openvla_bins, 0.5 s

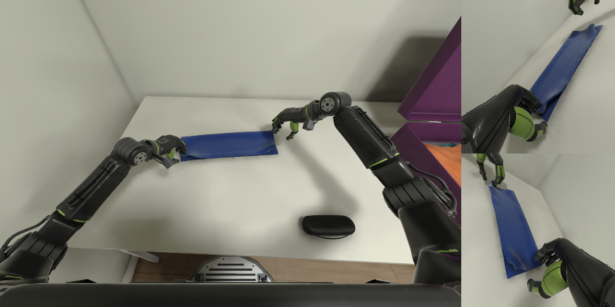R 205 -79 688, -3 58 81, -74 -56 37, 41, tips 15 19 124, 21 74 125, 4 75 125, -13 75 121, -27 77 109. L -202 11 686, 8 49 87, -41 81 -42, 26, tips 15 -26 125, 21 -67 125, 4 -67 126, -13 -68 122, -28 -70 109. Base. Head 0 52. Camera 585, 0 -62 -79

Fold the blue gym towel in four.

128 128 128 128 128 128 108 128 128 128 128 128 128 128 128 128 128 128 128 128 128 128 128 136 135 121 126 129 69 128 128 128 128 128 128 128 128 128 128 128 128 128 128 128 128 128 128 128 128
